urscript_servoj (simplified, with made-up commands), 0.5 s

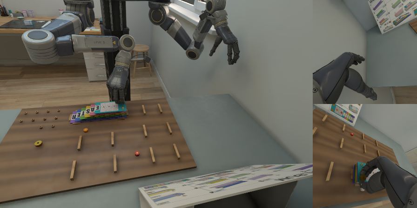R joints 31 79 -99 114 44 -107 120, 433 -140 872, 0 0 -100, 77 -64 0, 15, tips 15 31 124, 25 61 126, 6 63 126, -10 41 57, -22 41 52. L joints 48 58 -30 106 38 -111 13, 495 337 1032, 4 1 -100, -99 -10 -4, 96, tips 15 12 123, 21 -106 124, 4 -106 125, -13 -107 122, -28 -104 102. Torso joints 526. Base. Camera 1000 -305 1311, -67 41 -62, 46 88 8
right: servoj([0.5466, 1.3759, -1.7237, 1.9953, 0.7745, -1.8657, 2.0961])
right: rq_move(214)
right: set_thumb([0.015, 0.031, 0.124])
right: set_index([0.025, 0.061, 0.126])
right: set_middle([0.006, 0.063, 0.126])
right: set_ring([-0.010, 0.041, 0.057])
right: set_little([-0.022, 0.041, 0.052])
left: servoj([0.8418, 1.0155, -0.5208, 1.8519, 0.6581, -1.9406, 0.2300])
left: rq_move(0)
left: set_thumb([0.015, 0.012, 0.123])
left: set_index([0.021, -0.106, 0.124])
left: set_middle([0.004, -0.106, 0.125])
left: set_ring([-0.013, -0.107, 0.122])
left: set_little([-0.028, -0.104, 0.102])
set_torso([0.526])
set_base([0.000, 0.000, 0.0000])

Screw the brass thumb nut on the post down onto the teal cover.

right: servoj([0.5464, 1.3756, -1.7225, 1.9917, 0.7762, -1.8629, 2.0901])
right: rq_move(189)
right: set_thumb([0.015, 0.028, 0.124])
right: set_index([0.025, 0.067, 0.126])
right: set_middle([0.006, 0.067, 0.126])
right: set_ring([-0.010, 0.041, 0.060])
right: set_little([-0.021, 0.041, 0.054])
left: servoj([0.8414, 1.0154, -0.5211, 1.8511, 0.6578, -1.9401, 0.2298])
set_base([0.000, 0.000, 0.0005])
